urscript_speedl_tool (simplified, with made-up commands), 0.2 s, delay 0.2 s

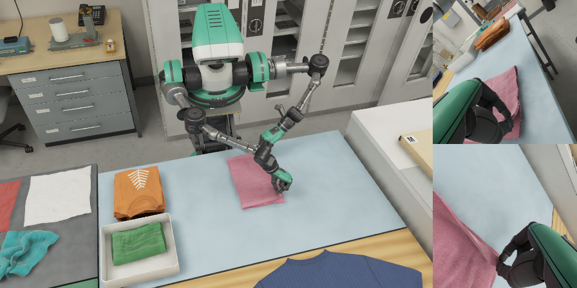R 262 1230 924, -7 95 -31, 98 12 17, 0, tips 15 40 123, 16 55 124, 7 45 64, -10 42 57, -22 41 52. L 220 1230 1178, -17 98 -8, 88 19 44, 0, tips 15 -40 123, 16 -55 124, 7 -45 63, -10 -43 56, -22 -42 51. Base. Camera 2077, 0 71 70, 100 1 0

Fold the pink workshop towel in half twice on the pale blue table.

right: speedl(in_tool([-0.026, -0.056, -0.070, 0.00, 0.00, 0.00]), a=5)
right: rq_move(255)
right: set_thumb([0.000, 0.000, 0.000])
right: set_index([0.000, 0.000, 0.000])
right: set_middle([0.000, 0.000, 0.000])
right: set_ring([0.000, 0.000, 0.000])
right: set_little([0.000, 0.000, 0.000])
left: speedl(in_tool([0.011, -0.065, -0.074, 0.03, 0.04, 0.03]), a=5)
left: rq_move(255)
left: set_thumb([0.000, 0.000, 0.000])
left: set_index([0.000, 0.000, 0.000])
left: set_middle([0.000, 0.000, 0.000])
left: set_ring([0.000, 0.000, 0.000])
left: set_little([0.000, 0.000, 0.000])
set_base([0.000, 0.000, 0.00])
